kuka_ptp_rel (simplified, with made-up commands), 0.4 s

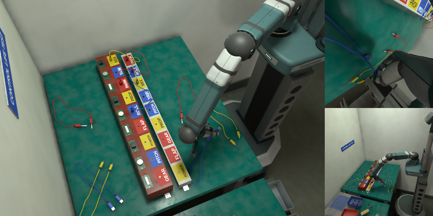R joints -27 78 64 85 82, 421 226 76, -84 24 -48, 4 -87 -49, 3, tips 16 35 125, 16 60 126, 7 44 67. Torso joints 783. Base. Camera 879 729 1226, -21 -51 -83, -92 38 0

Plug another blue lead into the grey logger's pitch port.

PTP_REL {A1 2.97, A2 -2.75, A3 3.54, A4 -5.23, A5 -16.78}
GRIP(0.0)
